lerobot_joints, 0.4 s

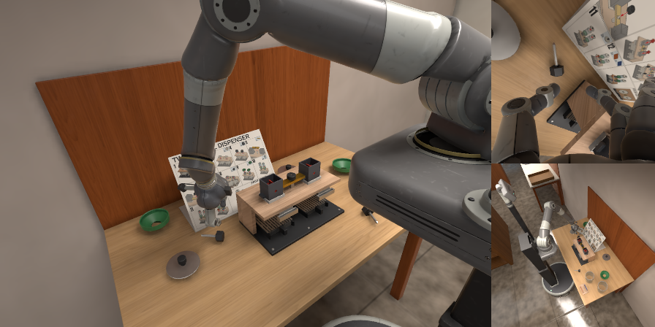R joints -59 62 -24 100 -6 23 87, 549 269 128, 27 -24 -93, 64 -68 36, 47, tips 0 -36 176, 30 123 158, 0 34 178, -30 122 159. Torso joints 919. Base. Camera -93 524 678, 76 -44 -48, -54 -84 -8
{"j1.pos": -58.6, "j2.pos": 61.8, "j3.pos": -24.2, "j4.pos": 100.1, "j5.pos": -5.8, "j6.pos": 22.9, "j7.pos": 87.5, "grip.pos": 31, "thumb_x.pos": 0.0, "thumb_y.pos": -36.4, "thumb_z.pos": 175.7, "index_x.pos": 30.3, "index_y.pos": 123.3, "index_z.pos": 158.3, "middle_x.pos": 0.0, "middle_y.pos": 34.2, "middle_z.pos": 178.1, "ring_x.pos": -30.3, "ring_y.pos": 122.4, "ring_z.pos": 159.1, "t1.pos": 919.4, "forward.pos": 0.0, "left.pos": 0.0, "turn_left.pos": 0.0}

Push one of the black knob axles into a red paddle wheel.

{"j1.pos": -58.9, "j2.pos": 70.3, "j3.pos": -23.3, "j4.pos": 93.6, "j5.pos": -5.8, "j6.pos": 21.1, "j7.pos": 87.2, "grip.pos": 31, "thumb_x.pos": 0.0, "thumb_y.pos": -36.3, "thumb_z.pos": 175.5, "index_x.pos": 30.3, "index_y.pos": 124.5, "index_z.pos": 157.4, "middle_x.pos": 0.0, "middle_y.pos": 34.6, "middle_z.pos": 178.1, "ring_x.pos": -30.3, "ring_y.pos": 125.6, "ring_z.pos": 155.9, "t1.pos": 919.7, "forward.pos": -0.1, "left.pos": 0.0, "turn_left.pos": 0.0}
